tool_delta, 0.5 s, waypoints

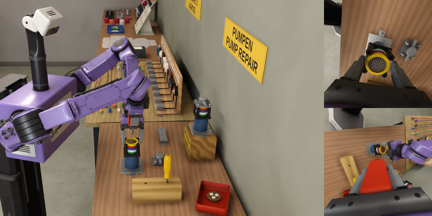R -81 593 1181, -8 83 55, -10 -56 82, 46. L -103 803 1365, 0 100 0, 98 0 20, 66. Base. Camera 938, 1 43 90, 100 -4 0

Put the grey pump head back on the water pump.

R501501499500500500490 L510566450499501505519 B500500500
